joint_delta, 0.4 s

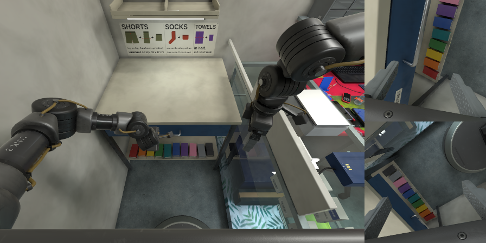R joints 117 33 -113 132 -70 12 117, 409 -222 409, -1 0 -100, -93 36 1, 108. L joints 70 21 -110 94 -48 -51 62, 558 134 138, 54 -1 -84, -84 0 -54, 79. Torso joints 802. Base. Head 0 52. Camera 125 0 831, 62 0 -78, 0 -100 0

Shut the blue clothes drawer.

R500499500500500500501500 L554522547619292591673531 B500500500
